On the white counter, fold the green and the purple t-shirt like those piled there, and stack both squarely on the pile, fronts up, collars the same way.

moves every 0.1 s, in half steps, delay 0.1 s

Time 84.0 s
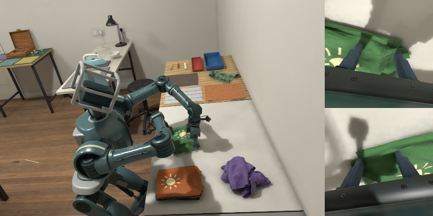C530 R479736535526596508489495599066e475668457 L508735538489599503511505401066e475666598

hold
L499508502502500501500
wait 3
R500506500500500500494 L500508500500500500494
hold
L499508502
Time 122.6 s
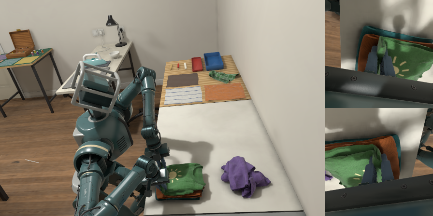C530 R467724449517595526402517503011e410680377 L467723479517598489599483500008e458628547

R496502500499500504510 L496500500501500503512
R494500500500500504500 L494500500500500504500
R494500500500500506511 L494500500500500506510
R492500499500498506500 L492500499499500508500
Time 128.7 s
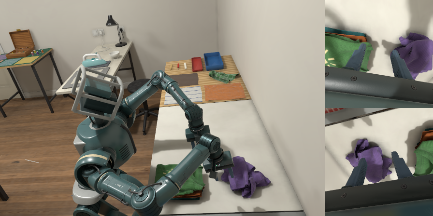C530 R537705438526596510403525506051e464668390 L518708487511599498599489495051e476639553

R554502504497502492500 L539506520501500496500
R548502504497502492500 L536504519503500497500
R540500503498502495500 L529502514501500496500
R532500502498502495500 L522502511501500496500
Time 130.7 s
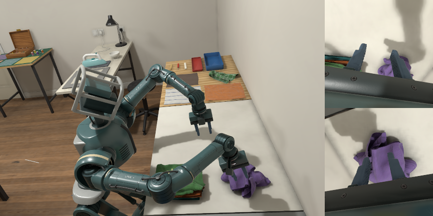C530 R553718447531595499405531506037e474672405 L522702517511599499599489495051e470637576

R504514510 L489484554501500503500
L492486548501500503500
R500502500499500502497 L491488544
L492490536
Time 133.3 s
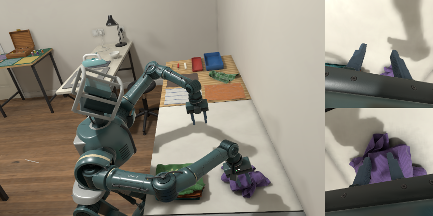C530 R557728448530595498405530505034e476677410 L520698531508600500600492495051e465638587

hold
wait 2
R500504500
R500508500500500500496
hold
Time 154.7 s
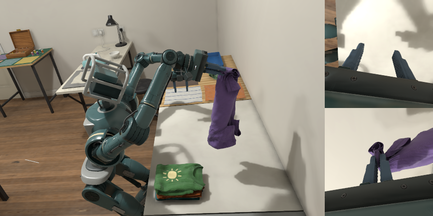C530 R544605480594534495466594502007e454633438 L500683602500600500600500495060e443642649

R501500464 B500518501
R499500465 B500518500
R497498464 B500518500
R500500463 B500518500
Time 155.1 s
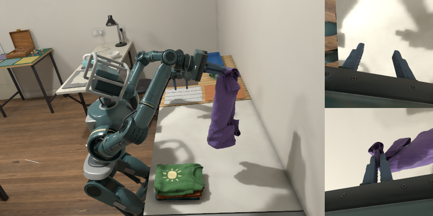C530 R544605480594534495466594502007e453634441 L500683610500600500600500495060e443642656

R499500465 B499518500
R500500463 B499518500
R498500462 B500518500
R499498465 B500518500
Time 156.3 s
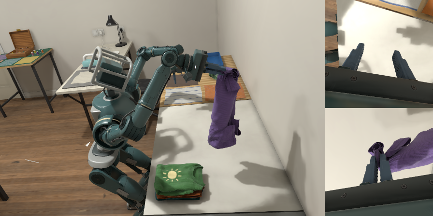C530 R544605481594535495465594502007e449640454 L501683633500600500600500495060e444642679

R499500465 B500516501
R498500467 B500516501
R500500468 B500516500
R499498470 B499516500
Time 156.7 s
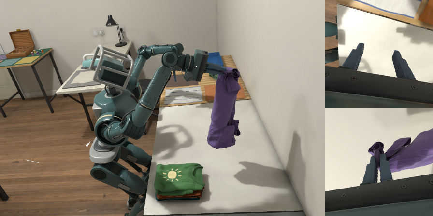C530 R545605481594535495465594502007e448641459 L501683640500600500600500496060e444642686

R497498469 B499516500
R499500470 B500515500
R498500471 B500514500
R500502472 B500514500
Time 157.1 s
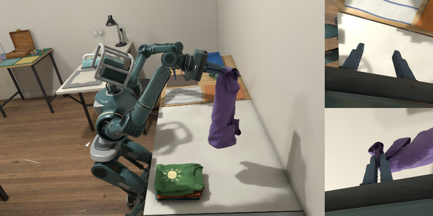C530 R545605481594535495465594502007e447643463 L502683646500600500600500496060e444642692

R498498471 B500514500
R499498476 B500514500
R499500476 B500513501
R498500473 B500512501
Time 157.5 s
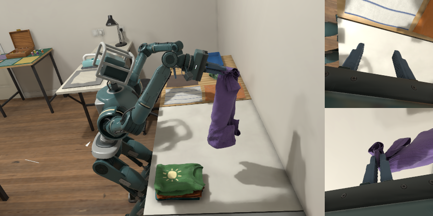C530 R545605481594535495465594502007e447643468 L502683652500600500600500496060e444642698

R499500476 B500511500
R500500478 B499511500
R500500478 B499511500
R499498480 B500510500
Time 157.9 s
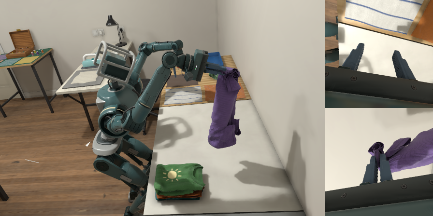C530 R545605481594535496465594502007e446644472 L502683657500600500600500496060e444642703

R498500482 B500509500
R500500483 B500509500
R498500482 B500509500
R499498487 B500508500
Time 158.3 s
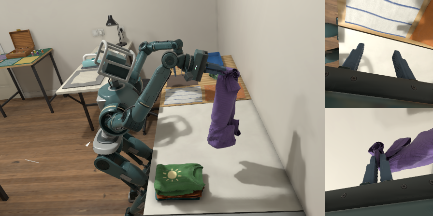C530 R545605481594535496466594502007e446644476 L502683661500600500600500496060e445642707

R501500486 B500507500
R499500487 B500506500
R500500489 B500506500
R500500489 B500505500
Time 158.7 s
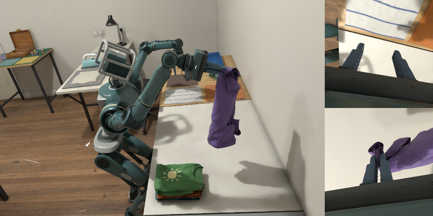C530 R545605481594535496465594502007e446645478 L502683663500600500600500496060e445642710

R499500491 B500504500
R499500493 B500504500
R499500493 B500503500
R500498496 B500503500
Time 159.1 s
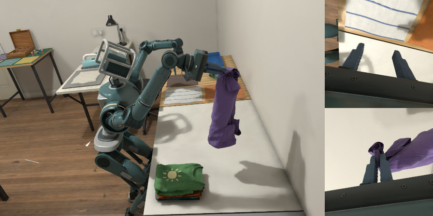C530 R545605481594535496465594502007e446645480 L502683665500600500600500496060e445642711

hold
R501500498
hold
hold
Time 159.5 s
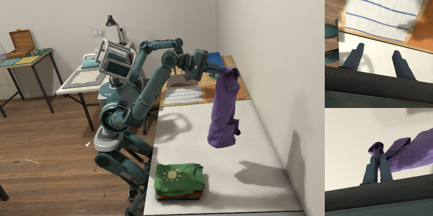C530 R545605481594535496465594502007e446645480 L502683666500600500600500496060e445642712

hold
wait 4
R499500519499500502500
R496502542
R495504561500500504500
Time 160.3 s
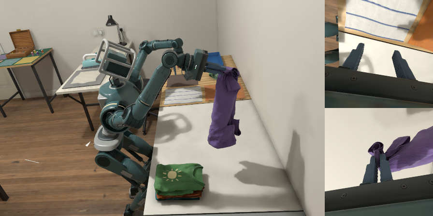C530 R545605485593535495465594501007e446644480 L502683665500600500600500496060e445642712

R495506571501500507500
R495506578501500507500
R493506583500500506500
R490508580499500508500
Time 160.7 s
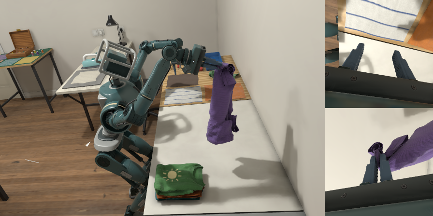C530 R543607501592540495460592502007e448642483 L502683666500600500600500496060e445642712

R488510579500498511500
R481516574502498512500
R472524571501500513500
R462534569502500518500
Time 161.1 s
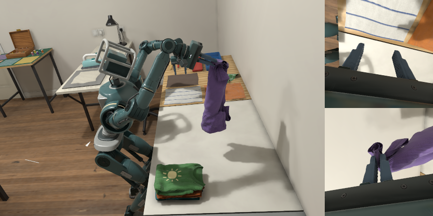C530 R539610517588547496453588502007e451639487 L502683666500600500600500496060e445642712

R453544570501500520500
R449550568501500520500
R451554564502500522500
R457556565502498522500e504490512
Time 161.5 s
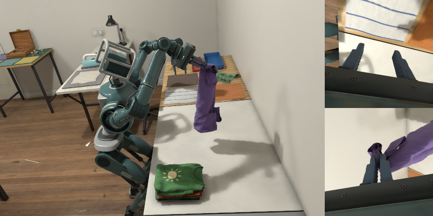C530 R529621531580560496440580503007e451638489 L502683665500600500600500496060e445642712

R466556564501498520500
R476554561501500520500
R484556561503500520500
R490554556503498519500
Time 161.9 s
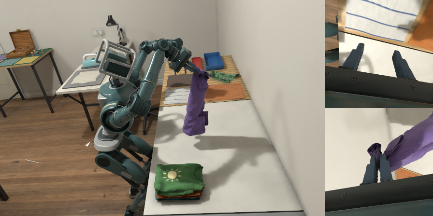C530 R524632545571570497430571504007e454637493 L502683666500600500600500496060e445642712

R489556556504498517500
R489558556506498517500
R491560555507498516495
R494560553507496516500
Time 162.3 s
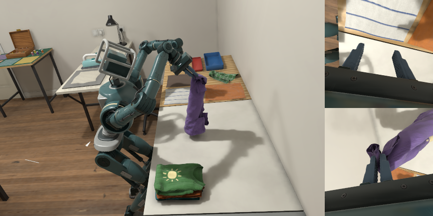C530 R521645556562579500422562505006e459638497 L502683666500600500600500496060e445642712

R494560553507496516500
R494562553507498516500
R494564553507498516500
R496564552507498516500
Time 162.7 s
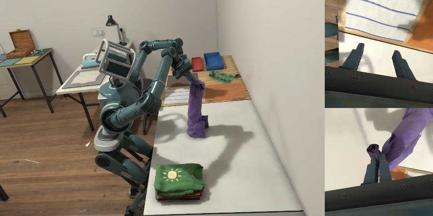C530 R520658568553585505415552506005e465642501 L502683666500600500600500496060e445642712

R496562552507496514500
R496564552507496514500
R496564552507498514500
R498566553506498513500e524518527
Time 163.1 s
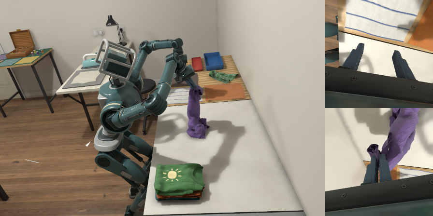C530 R519671579544589511410543507005e471647506 L502683666500600500600500496060e445642712

R497568555506498513500
R499572556506498513500
R499574558506498511500
R500578560506498511500
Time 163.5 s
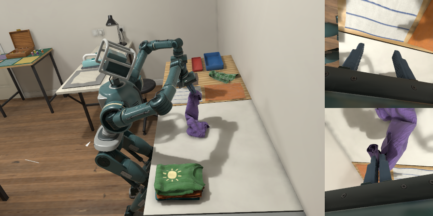C530 R519687591535592515406535507005e476652513 L502683666500600500600500496060e445642712

R499580562506498513500
R500580560506498513500
R498580559506498511500
R499576558507498509500
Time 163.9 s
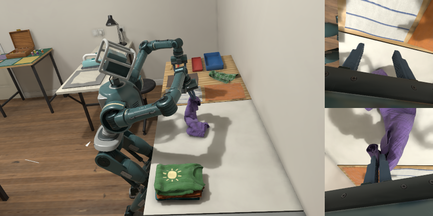C530 R519704604527595519404526507005e482661522 L502683666500600500600500496060e445642712

R499574556504498510500
R501572552504498510500
R500564548505498509500
R500556543504500506500
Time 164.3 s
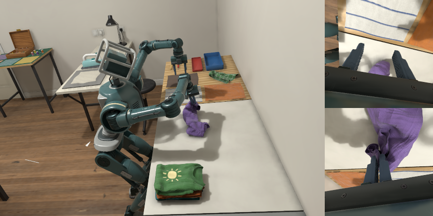C530 R519719615519595523402518507005e485670531 L502683666500600500600500496060e445642712

R500550539504500506500
R498542532504498506500
R499534523502498505500
R501518513
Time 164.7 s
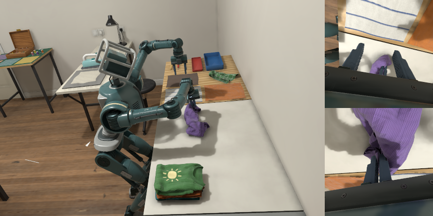C530 R518728622515596525401514506005e486675537 L502683665500600500600500496060e445642712

R500506504
hold
hold
hold
R500498500500500500510 L504502495
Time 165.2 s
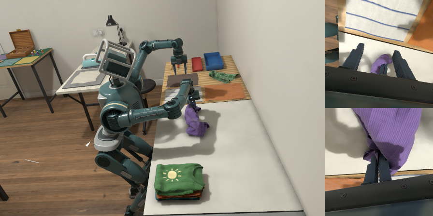C530 R519729622515596525401514506005e486676538 L502683666500600500600500496060e445642712

R500498500500500500518 L507506492
L511508487
R500498500500500500514 L514510486
L516510483
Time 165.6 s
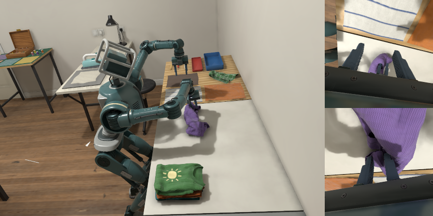C530 R519729622515596525401514506032e486676538 L504684663500600500600500496060e447641710

R500494500500500500508 L517512483
R499484497 L518512481
R500470496500500500505 L519512480
R499456491 L522514478
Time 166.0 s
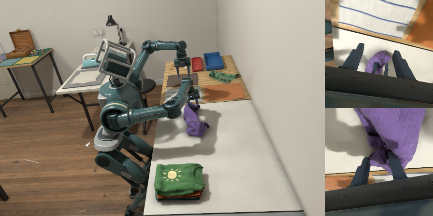C530 R518726622515596525401514506045e486674537 L508687659500600500600500496060e451640707

R498446488500500500506 L522516477
R498444484 L522516477
R498448482 L522514477
R492456477499500502500 L522514477e520492478
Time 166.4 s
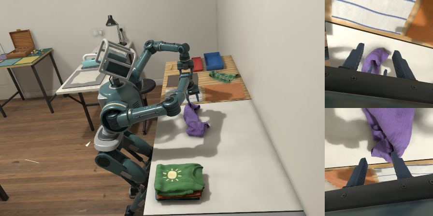C530 R518714619515596525401514506051e485668534 L513690654500600500600500496060e456640703

R482464469497500503503 L522516477
R466468456491500505500 L522516477
R455470445489500506500 L522514478
R443472437486500507500 L519514480
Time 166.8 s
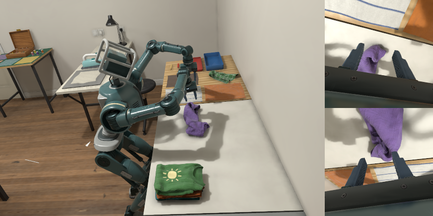C530 R512707610512597520401511506054e484664528 L518693649500600500600500496060e461639698

R438474430486500509503 L519514480
R434476428483500510500 L518512481
R433478430483500510500e481472456 L517510483
R435480435483500510500 L515510484
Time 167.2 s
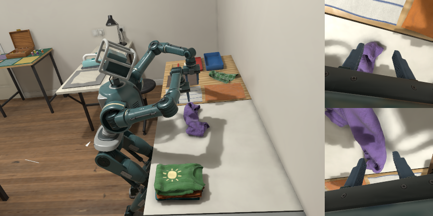C530 R498701596506599509400506505057e480659518 L521696645500600500600500496060e465640694

R440482440486500509504 L512510485
R453486451488500508500 L511508487
R465490463491500507500 L510506491
R481494482
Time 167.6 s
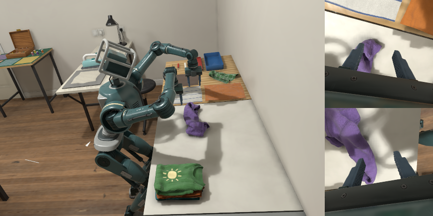C530 R488698585501600501400501504061e477656511 L524698642500600500600500496060e467640692

R494498493
hold
R500500500
R502502501 L501500498
R507506492 L502500494501506498500
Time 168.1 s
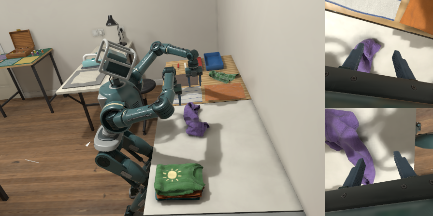C530 R487698584500600500400500504061e477655510 L524698642500600500600500496060e467640692

R518514481500500500497 L505502487501512498500
R526520472 L507504481501518498500e508496486
R533524466 L508504480501520498497
R537526461 L509504478501522498500
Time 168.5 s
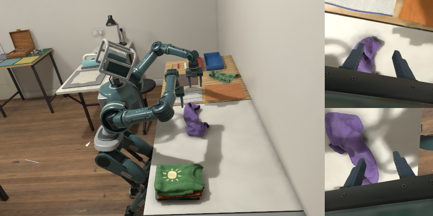C530 R492702579500600500400500504058e476659506 L525698639501600500599499484057e469640689

R540530458 L510504474499526497500
R542532454 L511506472499528497500
R545532453500502500497 L512504470501530498500
R545534453 L513506468501532496500
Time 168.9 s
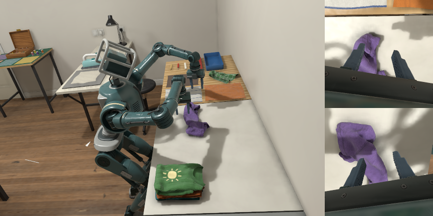C530 R501708569500600500400500505057e474664499 L528699633503600500593498464057e472641685

R545534453498500499496 L513506467501532496500e514502475
R544530455 L514506465501534496500e516502472
R541528456 L514506465501536496500e516504472
R534528462 L515506463501536496500
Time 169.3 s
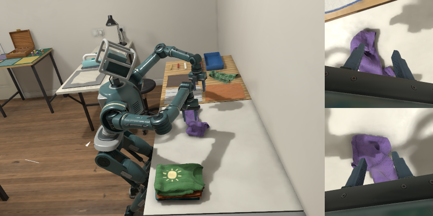C530 R510715559500600500400500505053e472668495 L530701626505600500581496442057e476642680

R532524468501500498497 L515506463501536496497
R526518474 L513506462501538496500
R520514478 L513506462501538496500
R511508489 L515506463503536497500
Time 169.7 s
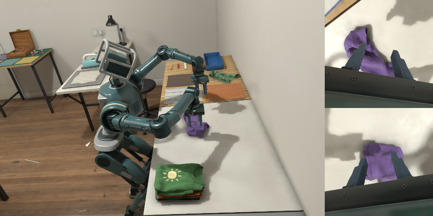C530 R515719553500600500400500505050e471671493 L533702618507600500562495422054e479645674

L515506463503536497500e513504467
R500500500 L515506463502536494500e510502470
L514506465502536494500
L513506467503534497500
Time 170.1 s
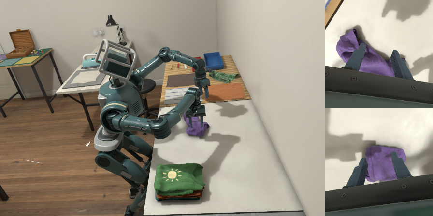C530 R516720553500600500400500505050e471671493 L536703610510599499539495408054e482646667

L513506467503532497497
L513504468503530497497
L512504470503528497500
L511504472503528497500
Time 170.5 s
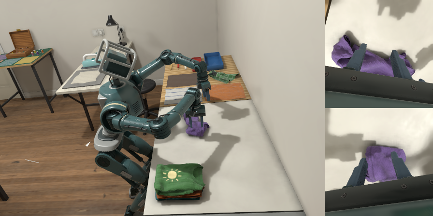C530 R516720553500600500400500505050e471671493 L539704603511599500517498402051e484649661

L510504474501526496500
L509504478501522496500e501500481
L507504481503518497500
L506502485503516499500
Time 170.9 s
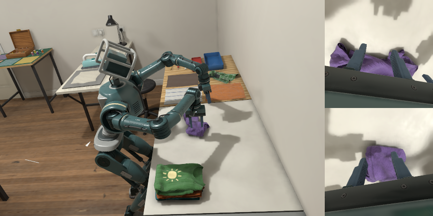C530 R516720553500600500400500505050e471671493 L541705598514599499501499400051e485649656

L505502487503512499500
L503500493501506498500
hold
hold
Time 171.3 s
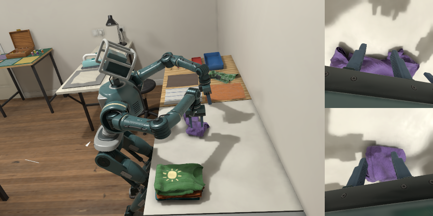C530 R516720553500600500400500505050e471671493 L541705596514599499495500400051e486650654

R502502501500508500500
R503502499500514500500
R503502499500518500500
R503504499500522500500
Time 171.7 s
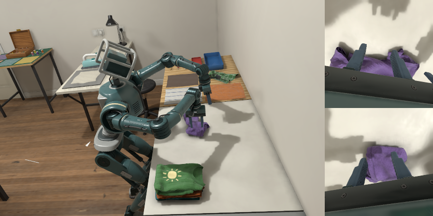C530 R516720553500600500401500513050e471671493 L542705596514599499495500400051e486650655

R503504499500526500500
R503504499500528500497
R503504499500530500500
R504506500502532501500e501494503
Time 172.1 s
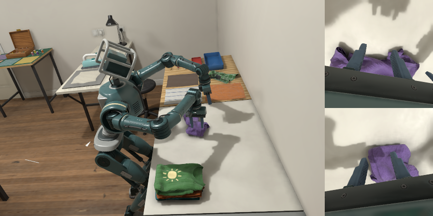C530 R517721553500600500406500533047e471672493 L541705596514599499495500400051e486650655

R505506498502534501500
R505504498500538500500
R503504497500538500500
R504506500500538500500
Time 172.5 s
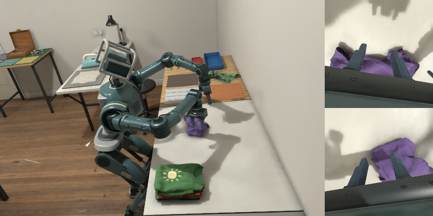C530 R518722552500600500418500557047e471671493 L542705596514599499495500400051e486650655

R505506498500540500500
R505506498500540500500
R503506497500540500500
R503506497500540500497
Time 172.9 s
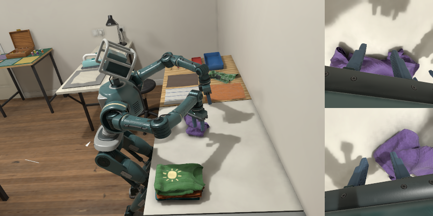C530 R519723552500600500438500579047e472671493 L541705596514599499495500400051e486650655

R505506498500538500500
R505506498500538500500
R504506500500538500500
R503506499500536500500
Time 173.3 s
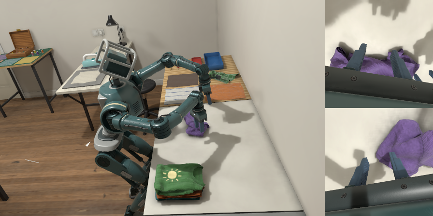C530 R520725551500600500463500593044e472672494 L542705596514599499495500400051e486650655

R503504497502534501500
R503504497502532501500
R504504500500528500500
R504504500500526500500
